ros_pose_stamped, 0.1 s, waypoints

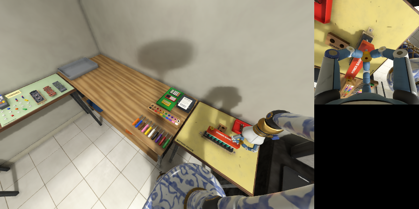R 448 -56 909, 0 0 -100, -100 5 0, 20, tips 0 -19 132, 16 9 132, -16 9 132. Base. Camera 2 196 1505, 51 38 -77, 59 -81 0
pose: {position: {x: 0.4483, y: -0.0564, z: 0.9091}, orientation: {x: -0.689, y: 0.725, z: -0.001, w: 0.002}}
gripper: {position: 0.0203}
thumb: {thumb_x: 0.0000, thumb_y: -0.0186, thumb_z: 0.1315}
index: {index_x: 0.0156, index_y: 0.0087, index_z: 0.1317}
middle: {middle_x: -0.0158, middle_y: 0.0085, middle_z: 0.1315}
base: {forward: 0.0000, left: 0.0000, turn_left: 0.000}

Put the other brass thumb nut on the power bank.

pose: {position: {x: 0.4481, y: -0.0561, z: 0.9033}, orientation: {x: -0.684, y: 0.730, z: -0.004, w: 0.003}}
gripper: {position: 0.0059}
thumb: {thumb_x: 0.0000, thumb_y: -0.0133, thumb_z: 0.1284}
index: {index_x: 0.0068, index_y: 0.0038, index_z: 0.1264}
middle: {middle_x: -0.0072, middle_y: 0.0041, middle_z: 0.1267}
base: {forward: 0.0002, left: 0.0007, turn_left: 0.001}
